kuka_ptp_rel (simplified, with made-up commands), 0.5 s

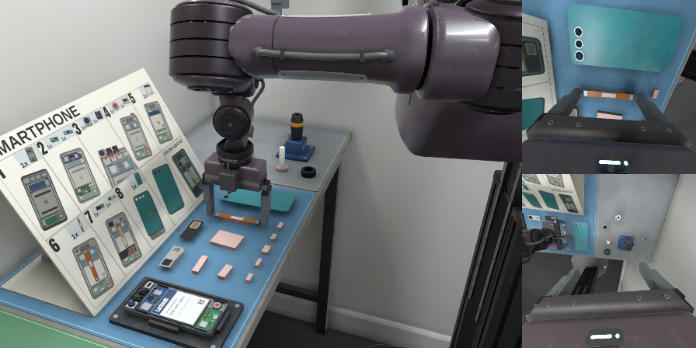R joints 1 141 26 122 -74 54 142, 365 -277 378, 0 0 -100, 0 -100 0, 110. L joints 91 3 -114 89 -66 1 77, 416 -38 22, 0 0 -100, -99 16 0, 105. Torso joints 704. Base. Camera 234 730 548, 15 -86 -48, -99 -17 -1

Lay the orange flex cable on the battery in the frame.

L: PTP_REL {A1 -0.15, A2 -0.14, A3 -0.13, A4 -0.37, A5 0.06, A6 0.08, A7 -0.22}
L: GRIP(90.4)
